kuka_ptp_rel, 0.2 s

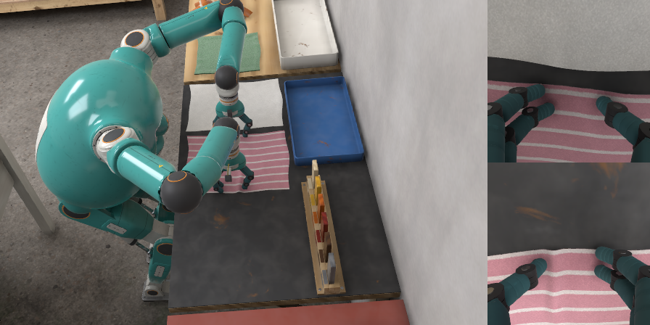R joints 134 85 -101 137 100 -74 -102, 378 -205 17, -1 0 -100, -100 3 1, 55, tips 0 -34 146, 12 38 147, -12 38 147. L joints 128 48 -84 121 -81 79 99, 381 17 17, -1 -2 -100, 100 -1 -1, 53, tips 0 40 145, 12 -35 147, -12 -24 147. Torso joints 328. Base. Camera 468 -1194 1201, -3 67 -74, 100 -4 -8

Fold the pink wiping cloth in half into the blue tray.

R: GRIP(38.8)
R: SET_thumb({thumb_x 0.0, thumb_y 1.3, thumb_z 0.1})
L: GRIP(47.5)
L: SET_middle({middle_x 0.0, middle_y 2.9, middle_z 0.0})
